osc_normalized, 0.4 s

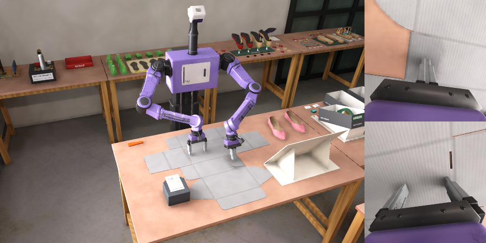R 467 -97 17, 17 1 -98, 6 -100 0, 94. L 600 93 26, 33 2 -94, 6 -100 0, 0. Base. Camera 1867 -648 1255, -79 25 -56, 30 95 1

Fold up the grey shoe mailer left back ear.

[0.000, 0.000, 0.000, 0.000, 0.000, 0.000, -1.00, -0.502, 0.079, 0.128, -0.015, 0.314, 0.000, 0.99, 0.000, 0.000, 0.000]
